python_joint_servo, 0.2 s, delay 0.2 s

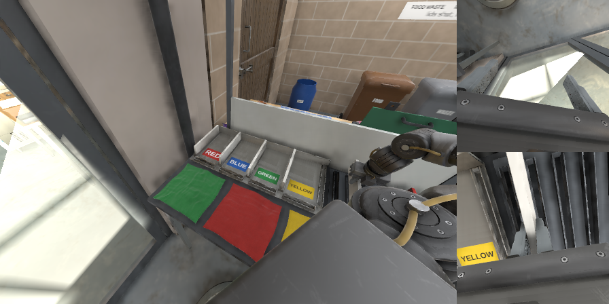R joints 79 119 -101 110 -58 -15 -41, 169 -727 94, 14 -26 -96, -87 -49 0, 12. L joints -9 129 18 129 -67 32 146, 355 436 335, 0 0 -100, 0 100 0, 110. Torso joints 801. Base. Head -32 43. Camera 120 -44 646, 62 -38 -68, -52 -85 0
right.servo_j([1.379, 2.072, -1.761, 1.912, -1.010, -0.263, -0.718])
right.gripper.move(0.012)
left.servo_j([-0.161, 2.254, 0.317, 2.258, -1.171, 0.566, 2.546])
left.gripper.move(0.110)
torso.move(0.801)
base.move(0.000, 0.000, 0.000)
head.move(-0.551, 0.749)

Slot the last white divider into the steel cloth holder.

right.servo_j([1.387, 1.885, -1.717, 1.971, -1.121, -0.340, -0.473])
right.gripper.move(0.000)
left.servo_j([-0.159, 2.254, 0.317, 2.259, -1.171, 0.567, 2.545])
head.move(-0.549, 0.749)
